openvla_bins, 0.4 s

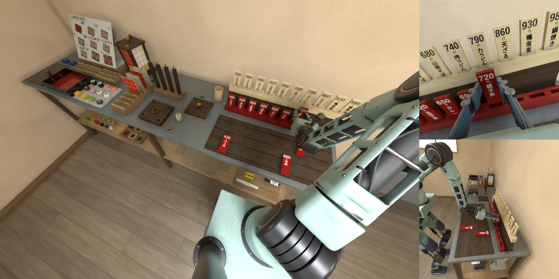R 501 -137 771, 37 -55 75, 92 33 -21, 41. Base. Camera 718, 0 -53 -85

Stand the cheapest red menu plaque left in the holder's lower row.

126 133 133 128 129 129 58 128 128 128
